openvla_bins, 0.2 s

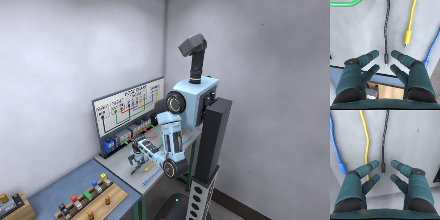R 132 162 1501, -18 83 53, -80 -44 42, 24, tips 19 -20 131, 19 20 131, -19 20 131, -19 -20 131. L -193 359 1089, -18 81 57, 80 45 -40, 25, tips 19 20 131, 19 -21 131, -19 -21 131, -19 20 131. Base. Camera 892, 4 -89 -45

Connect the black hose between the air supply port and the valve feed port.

126 135 134 121 130 123 56 128 128 128 128 128 128 128 128 128 128 128 128 125 136 132 124 129 119 57 128 128 128 128 128 128 128 128 128 128 128 128 128 128 128
